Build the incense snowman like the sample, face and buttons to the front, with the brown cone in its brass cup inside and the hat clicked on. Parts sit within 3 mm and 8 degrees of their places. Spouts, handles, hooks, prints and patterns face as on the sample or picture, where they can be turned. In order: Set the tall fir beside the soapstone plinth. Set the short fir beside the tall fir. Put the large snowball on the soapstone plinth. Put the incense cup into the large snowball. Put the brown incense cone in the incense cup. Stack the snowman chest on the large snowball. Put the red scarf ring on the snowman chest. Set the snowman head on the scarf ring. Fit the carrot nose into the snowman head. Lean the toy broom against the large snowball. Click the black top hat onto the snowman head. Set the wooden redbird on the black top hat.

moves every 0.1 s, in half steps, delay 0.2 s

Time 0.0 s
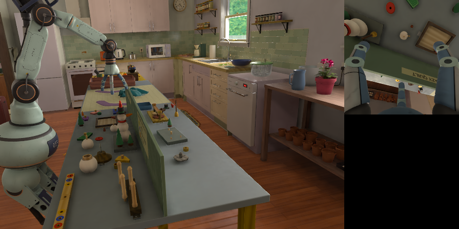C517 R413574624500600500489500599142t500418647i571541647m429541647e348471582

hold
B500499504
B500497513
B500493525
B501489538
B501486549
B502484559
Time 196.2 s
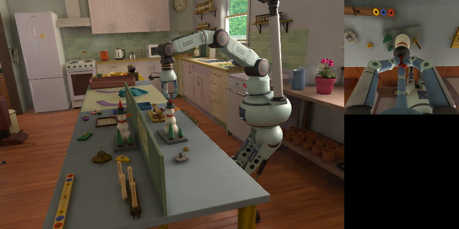C517 R494581589501600496531503595010t500488645i511505645m488507646e567509636

hold
hold
R501520498
R501522498
R501524498
R501526498
hold
R500526500
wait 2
R501526498
R501520498
R501508498
R501502498t500511495i486493492m515491492
R500502500t500500499i499500500m501500500
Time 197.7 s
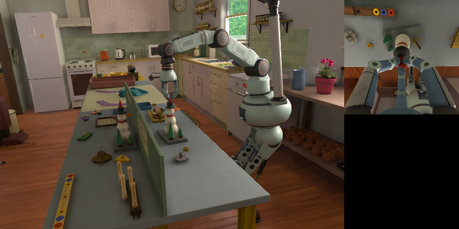C517 R494581589501600496531503595010t500488645i511505645m488508646e567509636

R500502500t500498500i501501500m498501500
Rt500496500i503502500m497502500
Rt500489500i509506499m491505499
Rt500486500i512508500m489506499
Rt500490501i510507501m492504500
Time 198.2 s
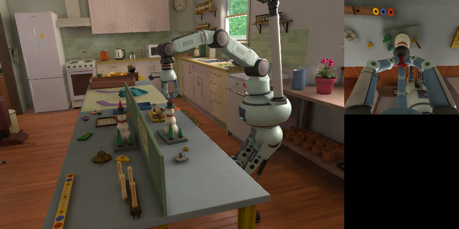C517 R494581589502600497531503595015t500485646i513506646m485509646e567509636

R500500500498500499500i505504501
R500494500m499500501
R500480500
R500464500
R500454500
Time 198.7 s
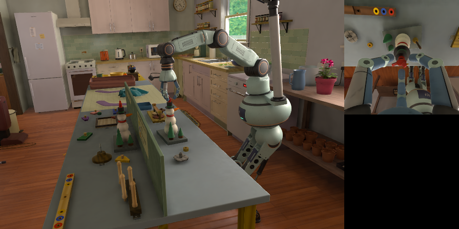C517 R494581589502600496531503595039t500472647i523514646m476514646e567509636

R500448500
R501446498
R500454500
R500466500
R500480500
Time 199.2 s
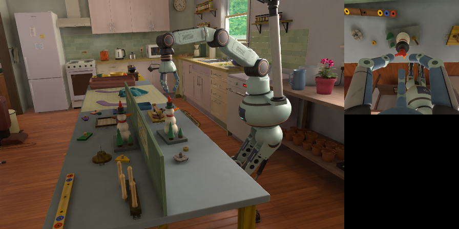C517 R494568589502600496531503595039t500472647i523514646m476514647e568508636

hold
hold
hold
hold
hold
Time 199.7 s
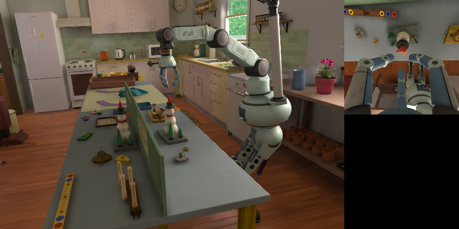C517 R495563589502600496531503595039t500472647i523514646m476514647e568509635

R500500500
hold
hold
hold
hold
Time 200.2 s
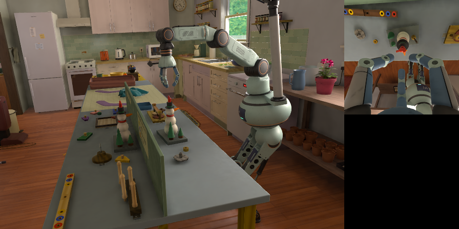C517 R495563589502600496531503595039t500472647i523514646m476514647e568509635

hold
hold
hold
hold
hold
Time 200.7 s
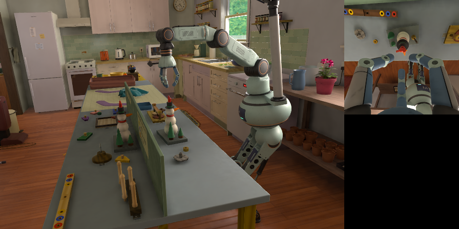C517 R495563589502600496531503595039t500472647i523514646m476514647e568509635

done
